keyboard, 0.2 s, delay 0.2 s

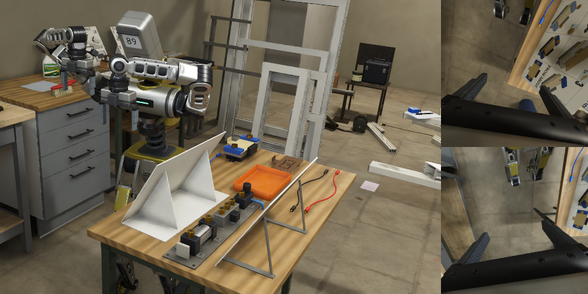R -512 495 1745, 0 100 0, 94 0 -33, 110. L -312 543 1520, 0 100 0, 94 0 -33, 110. Base. Camera 865, 3 37 93, 100 -7 0

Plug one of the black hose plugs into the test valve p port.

L> d23 r13 s11 i5 q4 j7
